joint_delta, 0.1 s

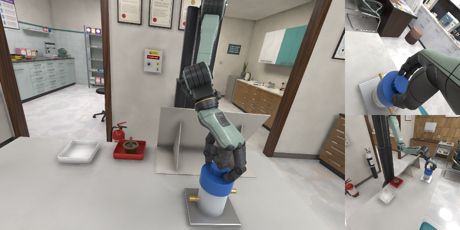R joints 15 24 81 27 -80 -48, 693 -59 161, 0 -1 -100, 83 56 -1, 53, tips 20 20 149, 31 92 150, 9 92 150, -13 49 80. Torso joints 837. Base. Camera 1063 -243 445, -93 9 -35, 5 99 10

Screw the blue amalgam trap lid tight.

R517561399572430314501t500500500i500500500m500500500r500500500 B500500500
